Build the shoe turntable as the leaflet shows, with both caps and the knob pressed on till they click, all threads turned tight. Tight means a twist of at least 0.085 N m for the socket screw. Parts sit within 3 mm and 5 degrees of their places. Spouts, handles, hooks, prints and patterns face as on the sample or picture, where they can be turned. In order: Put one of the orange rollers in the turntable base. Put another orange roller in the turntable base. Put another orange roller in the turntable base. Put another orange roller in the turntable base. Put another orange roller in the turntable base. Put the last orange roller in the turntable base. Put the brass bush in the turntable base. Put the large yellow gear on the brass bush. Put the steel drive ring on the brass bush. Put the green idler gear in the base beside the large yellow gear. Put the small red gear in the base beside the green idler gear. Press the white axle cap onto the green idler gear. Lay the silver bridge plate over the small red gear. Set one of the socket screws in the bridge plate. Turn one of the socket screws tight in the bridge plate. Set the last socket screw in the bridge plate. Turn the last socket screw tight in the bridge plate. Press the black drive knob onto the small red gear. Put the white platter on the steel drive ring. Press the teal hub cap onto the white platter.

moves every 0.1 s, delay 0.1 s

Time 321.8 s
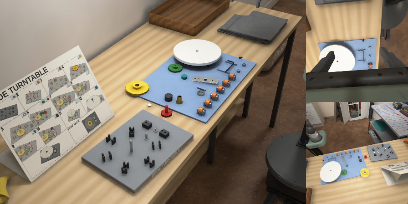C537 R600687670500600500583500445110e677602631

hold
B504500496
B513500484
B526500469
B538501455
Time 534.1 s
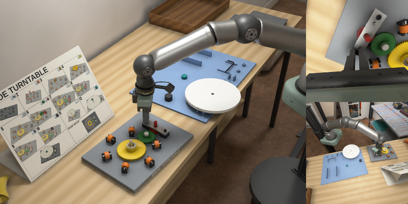C537 R493738533500600500481500402008e577659557

R500500500500559500500
R500500500500559500500
R500500500500560500500
R500500500500559500500
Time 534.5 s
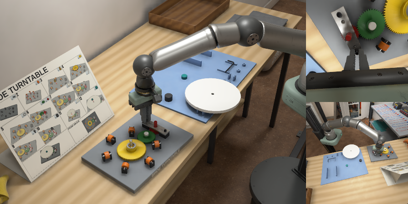C537 R492738533500600500411500454008e578659553

R500500500500559500500
R500500500500559500500
R500500500501559500500
R500500500501559500500
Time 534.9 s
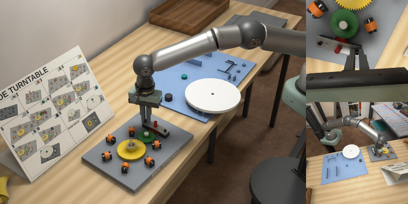C537 R492738533500600500409500541008e579660550

R500500500500546500500
R500500500500522500500
hold
hold
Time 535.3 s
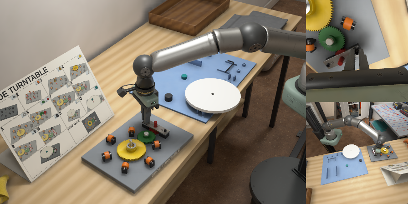C537 R492738533500600500451500587008e580661547

R500500500500500500510
R500500500500500500509
hold
hold
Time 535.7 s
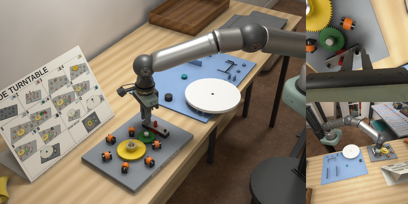C537 R492738533500600500452500588017e580661547

R500500500500496500500
R500500500500475500500e499497507
R500500500500453500500
R500499500500443500500
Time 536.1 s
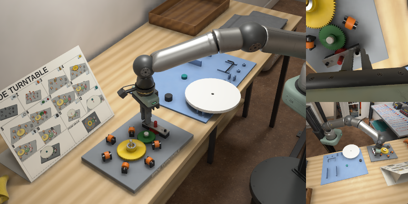C537 R493738533500600500438500579017e579660548

R500500500500441500500
R500500500500440500500
R500500500500441500500
R500500500500441500500
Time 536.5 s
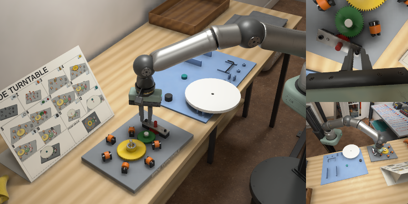C537 R492738533500600500400500502017e579659552

R500500501500441500500
R500500500500441500500
R500500500500441500500
R500500500500441499500
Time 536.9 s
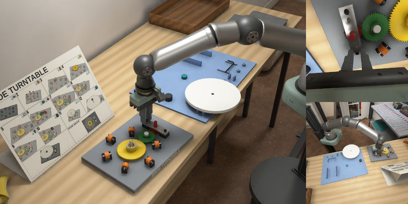C537 R492738533500600500436500423017e578658556

R500500500500441499500
R500500500500441500500
R500500500500441500500
R500500500500440500500
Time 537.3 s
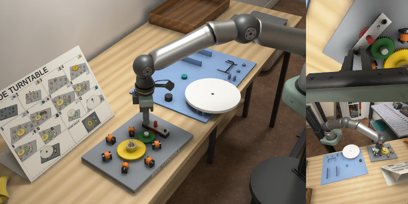C537 R492738533500600500520500402017e576659559

R500501500500441500500
R500500500500441500500
R500500500500441500500
R500500500500441500500
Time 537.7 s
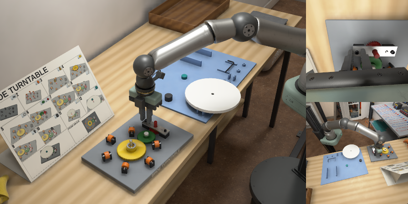C537 R492738533500600500589500455017e575659563

R500500500500441500500
R500500500500441500500
R500500500500441500500
R500500500500440500500
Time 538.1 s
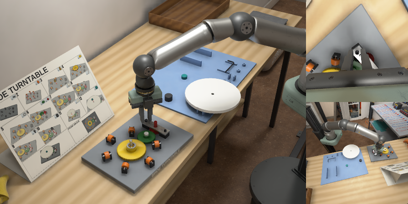C537 R492738533500600500591500542017e574661566

R500500500500440500500e497505510
R500501500500441500500
R500501500500445500500
R500500500500466500500
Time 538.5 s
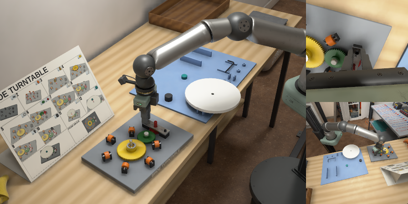C537 R492738533500600500523500597017e573663570

R500500500500488500500
hold
hold
R500500500500501500483
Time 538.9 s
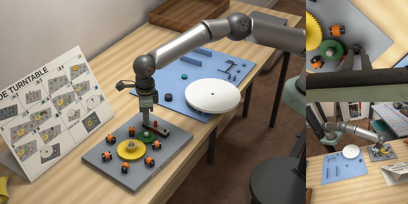C537 R492738533500600500492500600017e573663571

hold
hold
hold
R500500500500504500500
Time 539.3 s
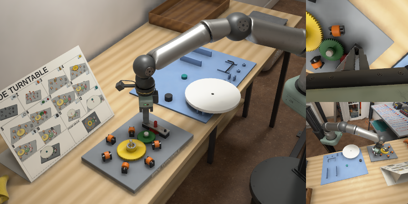C537 R492738533500600500493500600008e573663571

R500500500500525500500
R500500500500547500500
R500500499500557500500
R500500499500559500500
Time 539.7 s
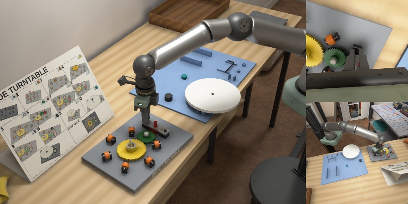C537 R492738533500600500540500592008e573663569

R500500499500559501500
R500500500500559501500
R500500499500559500500
R500500499500559500500
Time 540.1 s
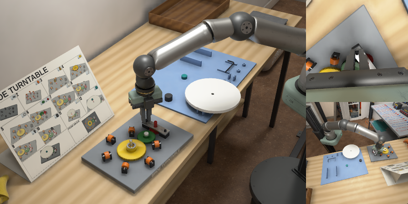C537 R492738533500600500597500526008e574660566

R500500499500559500500
R500500499500559500500
R500500499500559501500
R500500499500559501500e502497495
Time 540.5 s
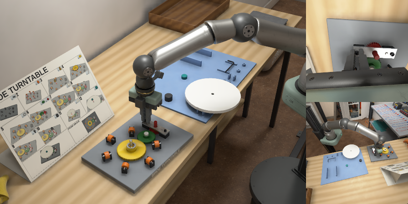C537 R493738533500600500580500440008e575660562

R500500499500559500500
R499500500499559500500
R499500499500559500500
R499500500500559500500
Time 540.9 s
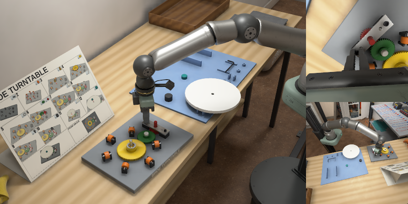C537 R493738533500600500503500400008e576659559

R499500500500559501500
R499500500500559501500
R500500500500559500500
R500500500500559500500
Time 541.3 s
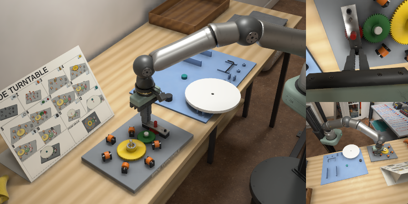C537 R493738533500600500424500435008e578659555

R500500500500559500500
R500500500500560500500
R500500500500560500500
R500500500501559500500
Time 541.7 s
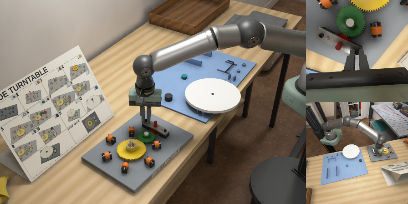C537 R492738533500600500402500520008e579659551

R500500500501559500500
R500499500500555500500
R500499500500534500500
hold
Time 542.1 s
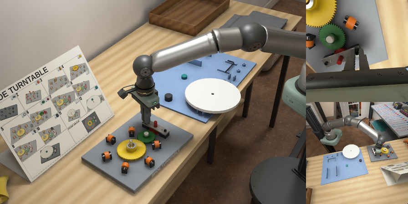C537 R492738533500600500448500585008e579661548

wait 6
R500498500500500500510
R500498500500500500508
hold
hold
hold
hold
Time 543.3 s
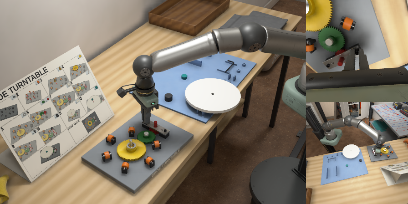C537 R492738533501600500451500587008e580661547

R500499500
hold
R500501500500487500500
R500500500500463500500
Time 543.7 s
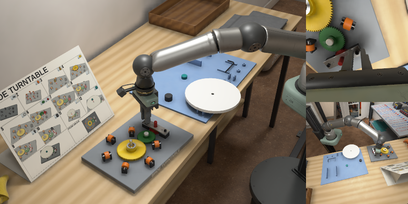C537 R492738533500600500451500587016e580661547

R500500500500447500500
R500500500500442500500
R501500500500441500500
R500500500500441500500
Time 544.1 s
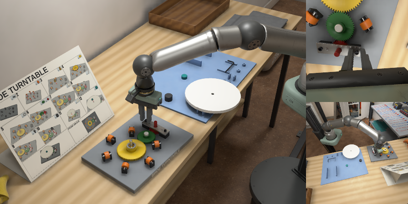C537 R492738533500600500406500535016e579660550

R500500500500441500500
R500500500500440500500
R500500501500440500500
R500500500500441500500
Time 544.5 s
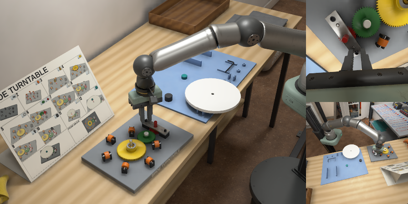C537 R492738533500600500414500448016e578659554

R500500500500441500500
R500500500500441499500
R500500500500441499500
R500500499500441500500
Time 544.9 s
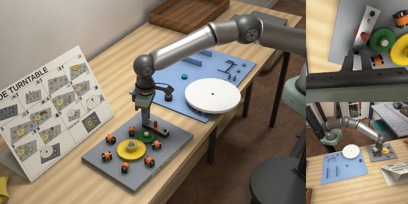C537 R492738533500600500487500401016e577659557

R500500500500441500500e498501512
R500500500500441500500
R500500501500441500500
R501500500500441500500
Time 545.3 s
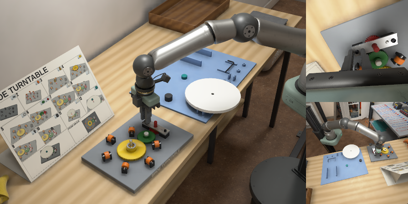C537 R492738533500600500570500428016e576659562

R500501500500441500500
R500501500500441500500
R500500500500440500500
R500499500500440500500
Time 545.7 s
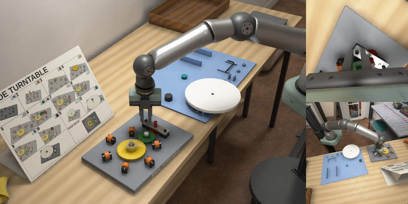C537 R492738533500600500600500510016e575660566

R500499500500441500500
R500500500500441500500
R500501500500441500500
R500500500500441500500
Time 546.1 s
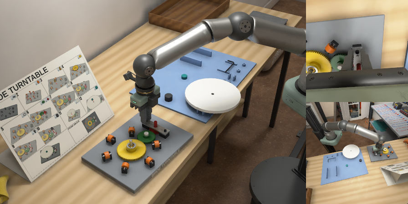C537 R492738533500600500554500584016e574662569

R500500500500455500500
R500500500500478500500
hold
hold
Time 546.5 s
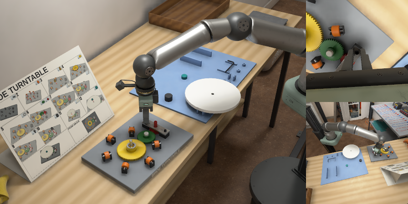C537 R492738533500600500493500600016e573663571

hold
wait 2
R500501500
hold
hold
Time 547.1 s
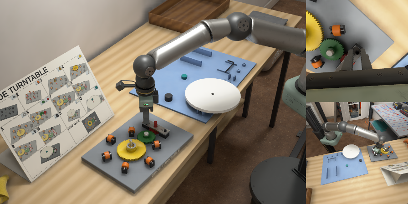C537 R493738533500600500493500600016e573663571

hold
R500500500500500500483
hold
hold
hold
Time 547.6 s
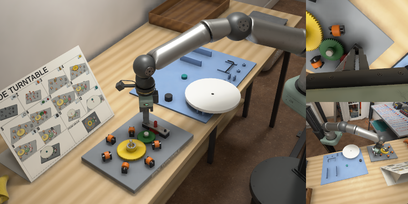C537 R492738533500600500493500600007e573663571

R500500499500513500500
R500500499500537500500
R500500499500554500500
R500500499500559500500
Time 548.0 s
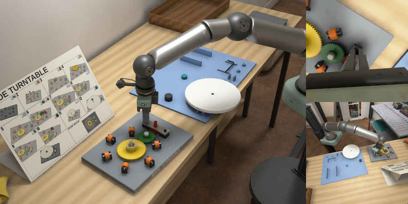C537 R492738533500600500518500598007e573662570

R500500499500559500500e501498496
R500500499500559500500
R500500499500560500500
R500500499500560500500
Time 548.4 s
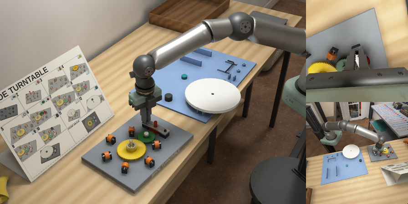C537 R492738533500600500588500548007e574661567

R500500499500559500500
R500500499500559500500
R500500499500560500500
R500500499500560500500
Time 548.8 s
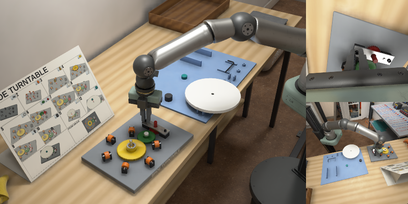C537 R492738533500600500592500460007e575660564

R500500499500559500500
R500500499500559500500
R500500499500559500500
R500500499500559500500
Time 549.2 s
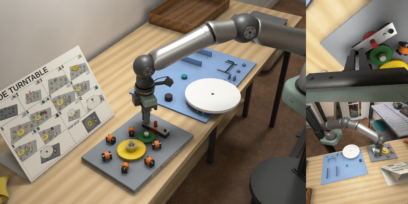C537 R492738533500600500526500403007e576659560

R500500499500559500500
R500500499500559500500
R500500499500559500500
R500500499500559500500
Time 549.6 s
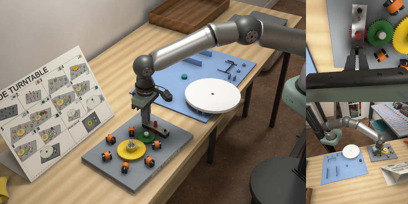C537 R492738533500600500440500420007e577659556

R500500499500559500500
R500500499500559500500
R500500499500559500500
R500500499500559500500
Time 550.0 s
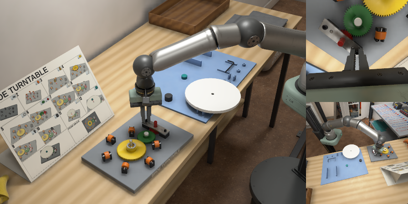C537 R492738533500600500400500497007e579659552

R500500499500559500500
R500500499500559500500
R500500499500546500500
R500500499500522500500
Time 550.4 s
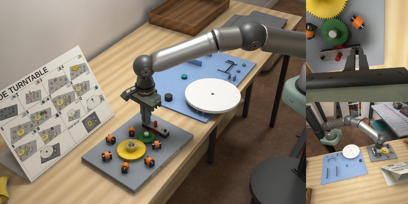C537 R492738533500600500435500576007e580660548

hold
R500500499500500500500
hold
R500500499500500500510
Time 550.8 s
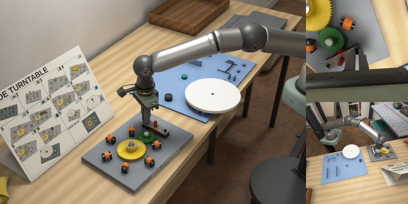C537 R492738533500600500452500587007e580661547

hold
hold
hold
R500500501500486500500
